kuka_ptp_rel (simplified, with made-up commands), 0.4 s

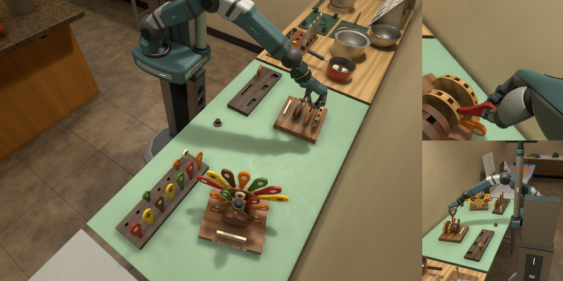R joints -97 51 70 15 0, -49 743 175, -2 12 -99, -12 98 13, 2, tips 16 39 124, 21 56 127, 4 56 126. Torso joints 728. Base. Camera 823 788 920, -51 -32 -80, -54 84 1

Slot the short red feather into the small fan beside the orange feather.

PTP_REL {A1 -0.28, A2 0.52, A3 0.04, A4 -0.55, A5 0.02}
GRIP(0.0)
